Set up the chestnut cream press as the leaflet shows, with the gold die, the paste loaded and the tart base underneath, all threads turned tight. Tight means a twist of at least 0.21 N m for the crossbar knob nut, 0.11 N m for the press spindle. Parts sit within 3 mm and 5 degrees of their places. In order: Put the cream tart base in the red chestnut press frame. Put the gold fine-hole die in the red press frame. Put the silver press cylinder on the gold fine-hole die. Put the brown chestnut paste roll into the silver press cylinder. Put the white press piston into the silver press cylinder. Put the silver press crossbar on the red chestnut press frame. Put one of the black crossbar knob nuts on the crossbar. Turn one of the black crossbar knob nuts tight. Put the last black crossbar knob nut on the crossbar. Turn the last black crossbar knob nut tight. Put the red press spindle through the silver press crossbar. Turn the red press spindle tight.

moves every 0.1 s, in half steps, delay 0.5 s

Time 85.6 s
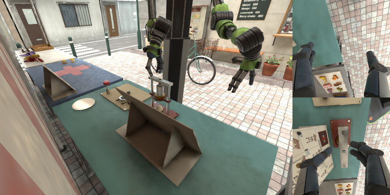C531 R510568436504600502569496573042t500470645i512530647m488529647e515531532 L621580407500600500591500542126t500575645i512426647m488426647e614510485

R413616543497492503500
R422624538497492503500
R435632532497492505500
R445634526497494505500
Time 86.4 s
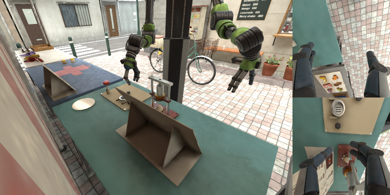C531 R475591453502600502559497580042t500470645i512530647m488529647e506538550 L620580407500600500591500542126t500575645i512426647m488426647e614510485

R497536503
hold
hold
hold
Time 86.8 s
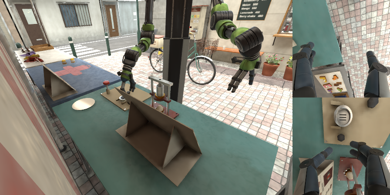C531 R468611456500600501557499582042t500470645i512530647m488529647e504538551 L620580407500600500591500542126t500575645i512426647m488426647e614510485

hold
hold
hold
hold
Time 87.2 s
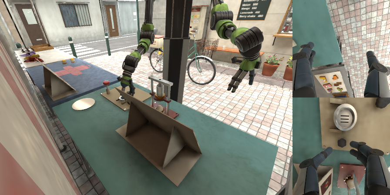C531 R467619457500600501556499583042t500470645i512530647m488529647e504538550 L620580407500600500591500542126t500575645i512426647m488426647e614510485

R503498501
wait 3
R501514502498500501500
R501528502
R501542502
R501544502
R501544502
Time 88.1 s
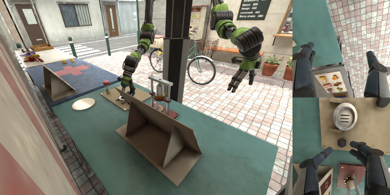C531 R467619457500600500556500583042t500470645i512530647m488529647e504538550 L620580407500600500591500542126t500575645i512426647m488426647e614510485

R501538502
hold
R501512502
hold
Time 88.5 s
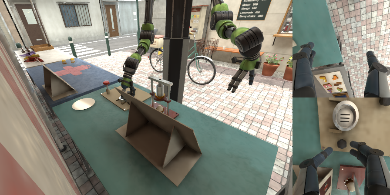C531 R467623456500600500556500583042t500470645i512530647m488529647e503537548 L620580407500600500591500542126t500575645i512426647m488426647e614510485

R501500502
hold
hold
Rt500505500i500495500m500495500
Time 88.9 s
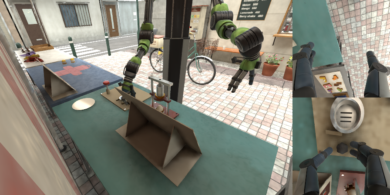C531 R467629456500600500556500583042t500470645i512530647m488529647e502536546 L620580407500600500591500542126t500575645i512426647m488426647e614510485

hold
Rt500505500i500495500m500495500
Rt500505500i500495500m500495500
Rt500505500i500495500m500495500
Rt500505500i500495500m500495500
Rt500505500i500495500m500495500
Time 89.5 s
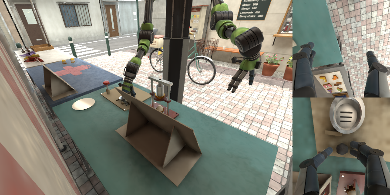C531 R467630456500600500556500583041t500470645i512529647m488528647e502536545 L620580407500600500591500542126t500575645i512426647m488426647e614510485

Rt500499500i500494500m500498500
Rt500502499i500498499m500498499
Rt500507498i500496498m500495498
Rt500511497i500495498m500494498
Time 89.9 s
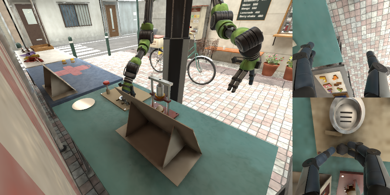C531 R467630456500600500556500583028t500477645i512523647m488522647e502536545 L620580407500600500591500542126t500575645i512426647m488426647e614510485

Rt500508497i500495498m500495498
R501490502500498500500t500508497i500494498m500494498
R501476502
R504452494500494500500t500507498m500493498
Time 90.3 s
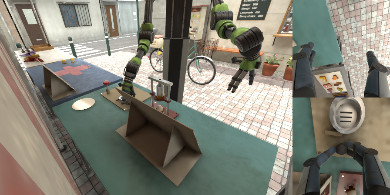C531 R467630456500600500556500583025t500478646i512519647m488520647e502536545 L620580407500600500591500542126t500575645i512426647m488426647e614510485

R508426485500490500500i500493498
R519406468502486499500t500508498
R529392453502484499500
R540384436501482497500
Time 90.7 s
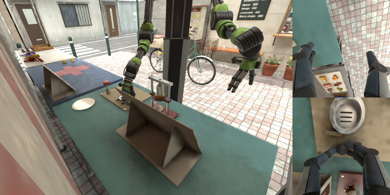C531 R467630456500600500555500583022t500480645i512520647m488520646e502536545 L620580407500600500591500542126t500575645i512426647m488426647e614510485

R550384427501482497500
R559388424503482497500m500492498
R567392421503484497500t500509497i500492498
R574396425503484497500
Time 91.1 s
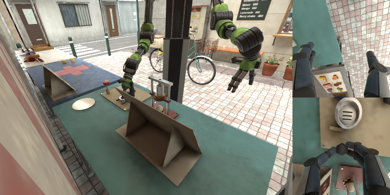C531 R468621454500600500552500586022t500480645i512519646m488520646e503537548 L620580407500600500591500542126t500575645i512426647m488426647e614510485

R581398427501484497500
R589402431502484499500
R595406435502484499500i500492497
R603412441502484499500t500510496m500491497
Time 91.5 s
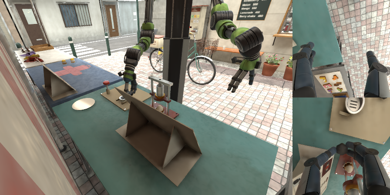C531 R475603443500600501543499590022t500480645i512519647m488520646e504535542 L620580407500600500591500542126t500575645i512426647m488426647e614510485

R611418447501484497500
R618424455501484497500
R625430463500484500500
R626442474500482500500
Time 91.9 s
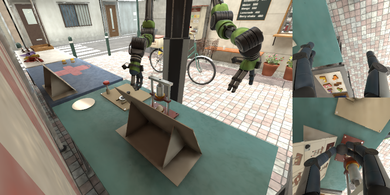C531 R487587431501600502535497594022t500480645i512519647m488519646e506531533 L620580407500600500591500542126t500575645i512426647m488426647e614510485

R623456483500482500500
R607474492500482500500
R586492499500482500500
R560506504500484500500
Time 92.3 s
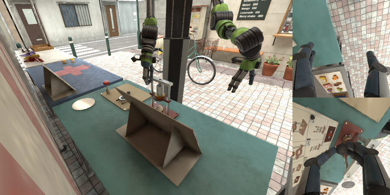C531 R504574422501600503527496596021t500481645i512519646m488519646e511527524 L620580407500600500591500542126t500575645i512426647m488426647e614510485

R533516504
R514516504
R503512503
hold
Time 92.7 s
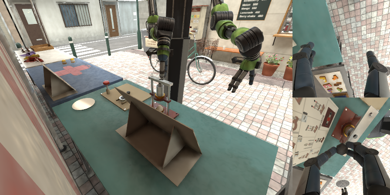C531 R523567418501600504518496598021t500481645i512519646m488519646e518523519 L621580407500600500591500542126t500575645i512426647m488426647e614510485

hold
hold
hold
hold
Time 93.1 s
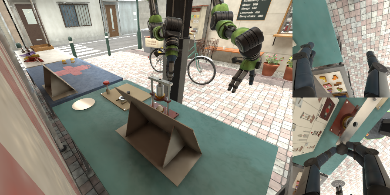C531 R531568418500600504511496599021t500481645i512519646m488519646e520523519 L621580407500600500591500542126t500575645i512426647m488426647e614510485

hold
R497498503
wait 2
R495500504498500501500
R495504504497500499500
R495508504
R497510503
R497512503
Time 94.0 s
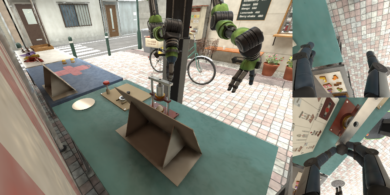C531 R531569418500600504511496599021t500481645i512519646m488519646e520523519 L621580407500600500591500542126t500575645i512426647m488426647e614510485

R499510503
R499508503t500509497
hold
hold
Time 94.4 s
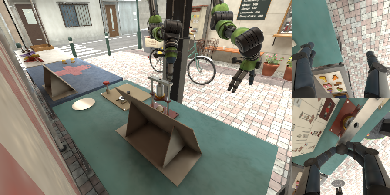C531 R530570418501600503511497599021t500481645i512519646m488519646e520524520 L621580407500600500591500542126t500575645i512426647m488426647e614510485

hold
R497502503500534500500
R497502503500570500500
R497502503500598500500
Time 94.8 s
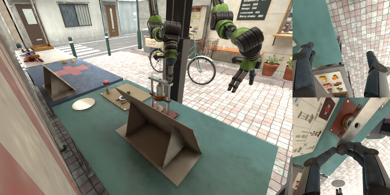C531 R530572418501600503511497599021t500481644i512519646m488519646e520524520 L621580407500600500591500542126t500575645i512426647m488426647e614510485

R496502506500610500500
R496502506498614501500
R496502506499612503500
R497502505499584503500
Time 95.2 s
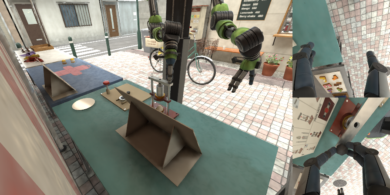C531 R530572418501600503518497598021t500480644i512519646m488519646e520524520 L621580407500600500591500542126t500575645i512426647m488426647e614510485

R497500503
hold
hold
R497502503
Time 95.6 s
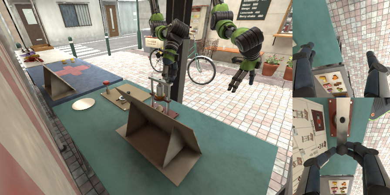C531 R530572419503600502569497573021t500480644i512518646m488519646e523521517 L621580407500600500591500542126t500575645i512426647m488426647e614510485

hold
Rt500507498i500495499m500493498
Rt500502500i500498500m500498500
Rt500499500i500501500m500501500
